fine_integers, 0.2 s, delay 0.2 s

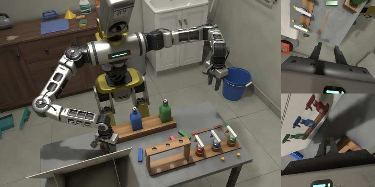R 388 -165 36, 0 -1 -100, -64 -77 1, 13. L 369 410 281, 0 0 -100, -98 -18 0, 42. Base. Camera 1184 -170 1101, -72 18 -67, 29 95 -6
38780,-16459,3579,29463,-10700,20,1305,36939,41002,28125,-24097,20116,66,4196,0,0,0

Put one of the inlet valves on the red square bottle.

38693,-16426,12347,29456,-10705,8,975,36919,41009,28130,-24098,20116,64,4196,-17,1,4
